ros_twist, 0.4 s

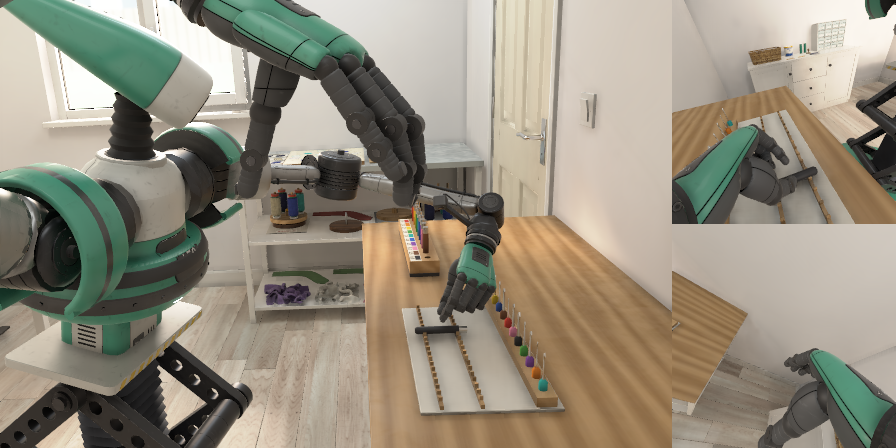R 482 -387 434, 0 0 -100, 100 0 0, 96, tips 15 -12 123, 21 106 124, 4 106 125, -13 107 122, -28 104 102. L 511 228 56, -46 -20 -87, -23 97 -10, 8, tips 15 -30 125, 16 -64 126, 6 -44 74, -10 -40 66, -22 -39 60. Base. Camera 600 -780 522, -26 92 -28, 97 26 -5

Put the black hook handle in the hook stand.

right_twist: {linear: {x: 0.000, y: 0.000, z: 0.000}, angular: {x: 0.00, y: 0.00, z: 0.00}}
right_gripper: {position: 0.096}
right_thumb: {thumb_x: 0.000, thumb_y: 0.000, thumb_z: 0.000}
right_index: {index_x: 0.000, index_y: 0.000, index_z: 0.000}
right_middle: {middle_x: 0.000, middle_y: 0.000, middle_z: 0.000}
right_ring: {ring_x: 0.000, ring_y: 0.000, ring_z: 0.000}
right_little: {little_x: 0.000, little_y: 0.000, little_z: 0.000}
left_twist: {linear: {x: 0.001, y: -0.001, z: -0.013}, angular: {x: 0.00, y: 0.00, z: 0.00}}
left_gripper: {position: 0.008}
left_thumb: {thumb_x: 0.000, thumb_y: 0.000, thumb_z: 0.000}
left_index: {index_x: 0.000, index_y: 0.000, index_z: 0.000}
left_middle: {middle_x: 0.000, middle_y: 0.000, middle_z: 0.000}
left_ring: {ring_x: 0.000, ring_y: 0.000, ring_z: 0.000}
left_little: {little_x: 0.000, little_y: 0.000, little_z: 0.000}
cmd_vel: {linear: {x: 0.000, y: 0.000}, angular: {z: 0.000}}
